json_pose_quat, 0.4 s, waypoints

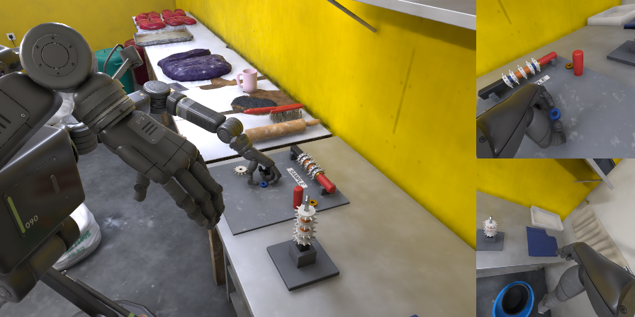R 551 -131 424, 0 0 -100, 100 0 0, 96, tips 15 -12 123, 21 106 124, 4 106 125, -13 107 122, -28 104 102. L 535 440 8, 13 -37 -92, -95 -30 -2, 19, tips 17 -23 106, 17 -71 107, 6 -44 74, -10 -40 66, -22 -39 60. Base. Camera 750 -445 731, -27 79 -55, 95 30 -4
{"right": {"position": [0.551, -0.131, 0.424], "rotation": [0.001, -0.707, -0.707, 0.000], "gripper": 0.096, "thumb": [0.015, -0.012, 0.123], "index": [0.021, 0.106, 0.124], "middle": [0.004, 0.106, 0.125], "ring": [-0.013, 0.107, 0.122], "little": [-0.028, 0.104, 0.102]}, "left": {"position": [0.535, 0.440, 0.008], "rotation": [0.111, 0.790, -0.579, 0.166], "gripper": 0.019, "thumb": [0.017, -0.023, 0.106], "index": [0.017, -0.071, 0.107], "middle": [0.006, -0.044, 0.074], "ring": [-0.010, -0.040, 0.066], "little": [-0.022, -0.039, 0.060]}, "base": [0.000, 0.000, 0.000]}

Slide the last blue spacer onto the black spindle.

{"right": {"position": [0.550, -0.131, 0.424]}, "left": {"position": [0.535, 0.440, 0.005], "gripper": 0.014, "thumb": [0.017, -0.028, 0.106], "index": [0.017, -0.066, 0.107], "ring": [-0.009, -0.040, 0.066], "little": [-0.021, -0.039, 0.060]}}
